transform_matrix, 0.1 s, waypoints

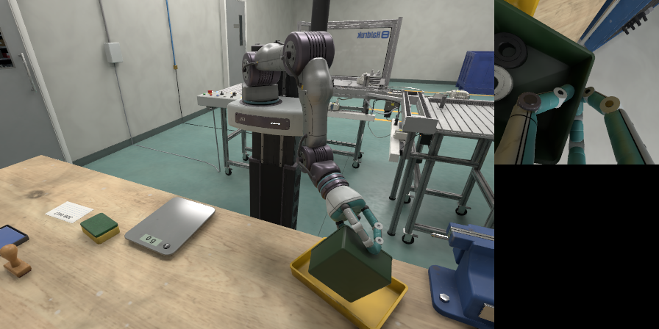R 470 403 1040, 67 65 -36, 0 49 87, 0, tips 0 -10 121, 1 0 120, -6 3 119. Camera 879 370 1382, -80 -41 -44, -45 89 -2
matrix: -0.746 -0.002 0.666 0.470 0.580 0.490 0.651 0.403 -0.328 0.872 -0.364 1.040; gripper: 0.000; thumb: 0.000 -0.010 0.121; index: 0.001 0.000 0.120; middle: -0.006 0.003 0.119

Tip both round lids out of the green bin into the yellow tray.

matrix: -0.725 -0.227 0.650 0.446 0.445 0.565 0.694 0.415 -0.525 0.793 -0.309 1.030; gripper: 0.026; thumb: 0.000 0.011 0.106; index: -0.024 -0.014 0.093; middle: 0.018 -0.010 0.097
